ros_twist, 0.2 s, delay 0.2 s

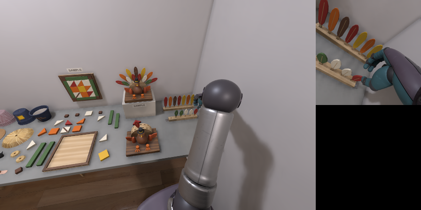R 547 -372 117, 7 -1 -100, 98 -18 7, 19, tips 15 30 124, 23 64 125, 7 64 125, -10 40 66, -22 39 60. Base. Head -20 40. Camera 22 123 681, 72 -26 -64, -34 -94 0

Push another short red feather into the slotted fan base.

twist: {linear: {x: -0.017, y: 0.010, z: -0.024}, angular: {x: 0.00, y: 0.00, z: 0.00}}
gripper: {position: 0.020}
thumb: {thumb_x: 0.000, thumb_y: 0.000, thumb_z: 0.000}
index: {index_x: 0.000, index_y: 0.000, index_z: 0.000}
middle: {middle_x: 0.000, middle_y: 0.000, middle_z: 0.000}
ring: {ring_x: 0.000, ring_y: 0.000, ring_z: 0.000}
little: {little_x: 0.000, little_y: 0.000, little_z: 0.000}
cmd_vel: {linear: {x: 0.000, y: 0.000}, angular: {z: 0.00}}
head: {pan: 0.00, tilt: 0.00}
